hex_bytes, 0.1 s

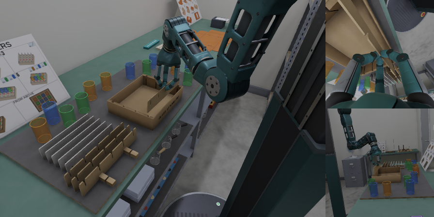R 30 437 722, -8 98 -16, 4 -15 -99, 0, tips 0 -7 152, 10 6 152, -6 4 152. Base. Camera 569, 3 61 79, 100 -5 0

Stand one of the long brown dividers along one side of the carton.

8097F983F7F482B7E9FFF800800800800800800800800800800800800
